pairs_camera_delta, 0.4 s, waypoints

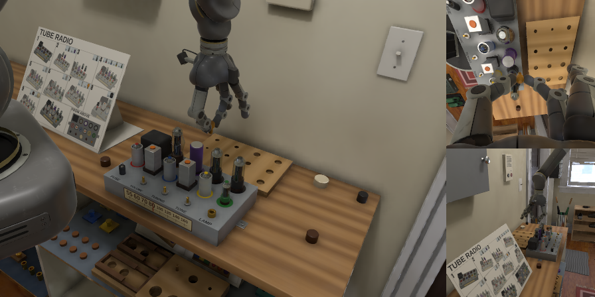R -27 -67 901, -4 82 57, 64 -42 65, 12, tips 0 -20 175, 30 99 175, 0 15 178, -30 95 176. Base. Camera 610, 7 -85 -52

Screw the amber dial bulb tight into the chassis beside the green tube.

position x=+13 y=+36 z=-68 rotation rx=-1.5 ry=+14.4 rz=+9.0 grip=-12 thumb thumb_x=+0 thumb_y=+7 thumb_z=-2 index index_x=+0 index_y=-1 index_z=+0 middle middle_x=+0 middle_y=-11 middle_z=-4 ring ring_x=+0 ring_y=+0 ring_z=+1 | base forward=+0 left=+0 turn_left=+0.0
